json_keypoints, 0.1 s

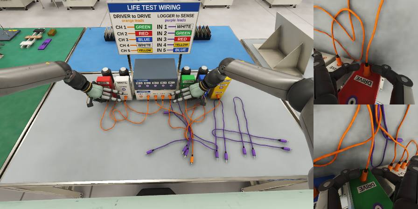R 652 -192 38, 13 45 -88, -25 88 41, 23, tips 0 -21 128, 23 102 130, 0 20 130, -23 103 129. L 656 267 42, 14 -42 -90, 13 91 -40, 24, tips 0 22 129, 23 -101 130, 0 -20 130, -23 -101 130. Base. Head -2 53. Camera 132 -2 698, 60 -2 -80, -3 -100 0
{"right": {"points": [636.3, -247.0, 143.6, 657.6, -211.4, 29.0, 646.9, -173.5, 46.9], "thumb": [0.0, -21.2, 128.4], "index": [23.0, 102.1, 129.7], "middle": [0.0, 19.8, 130.5], "ring": [-23.0, 102.9, 128.8]}, "left": {"points": [639.6, 316.9, 149.7, 658.9, 286.8, 33.1, 653.2, 247.1, 50.6], "thumb": [0.0, 21.6, 128.8], "index": [23.0, -101.4, 130.4], "middle": [0.0, -19.8, 130.4], "ring": [-23.0, -101.3, 129.9]}, "base": [0.0, 0.0, 0.000], "head": [-0.033, 0.927]}

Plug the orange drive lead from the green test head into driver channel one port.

{"right": {"points": [629.6, -248.7, 150.6, 650.9, -213.1, 35.9, 640.1, -175.1, 53.9], "thumb": [0.0, -21.0, 128.4], "index": [23.0, 103.1, 129.1], "middle": [0.0, 19.5, 130.3], "ring": [-23.0, 102.5, 128.5]}, "left": {"points": [608.7, 317.2, 167.6, 628.2, 287.1, 51.0, 622.4, 247.3, 68.6], "thumb": [0.0, 21.3, 128.9], "index": [23.0, -102.8, 128.8], "middle": [0.0, -19.8, 130.5], "ring": [-23.0, -102.3, 128.9]}}
